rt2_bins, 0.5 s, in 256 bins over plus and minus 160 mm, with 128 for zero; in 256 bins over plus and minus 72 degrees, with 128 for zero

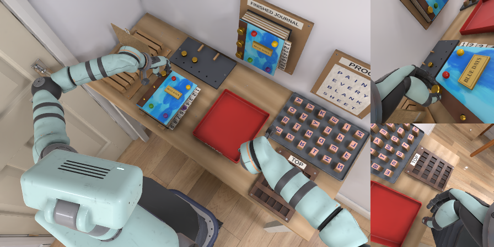R 391 -157 168, 28 65 -71, -28 -65 -70, 19, tips 12 24 104, 20 55 105, 5 56 105. L 548 277 65, -1 0 -100, -95 31 1, 15, tips 12 -25 104, 20 -53 105, 4 -53 105. Base. Camera 163 -223 1029, 24 29 -92, 54 -83 -12

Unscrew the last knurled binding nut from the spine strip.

0 128 128 128 128 128 128 192 128 128 128 128 128 128 128 128 128 129 128 128 129 128 228 250 127 140 133 129 122 131 128 123 131 128 128 128
